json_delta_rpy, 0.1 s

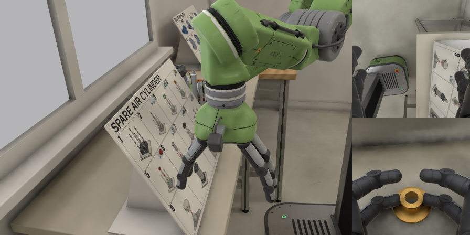R 623 -98 827, 92 -20 -34, -22 -98 1, 20, tips 18 -18 130, 18 18 130, -18 22 132, -18 -22 131. L 371 610 983, 0 0 -100, 98 -18 0, 126, tips 18 74 147, 18 -74 147, -18 -74 147, -18 74 147. Base. Camera 357 1086 1339, 17 -88 -44, -99 -15 -8

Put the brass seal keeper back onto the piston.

{"right": {"position": {"x": 0.2, "y": 0.0, "z": 8.9}, "grip": 0.17, "middle": {"middle_x": 0.0, "middle_y": -1.1, "middle_z": 0.1}, "ring": {"ring_x": 0.0, "ring_y": 1.0, "ring_z": 0.1}}}
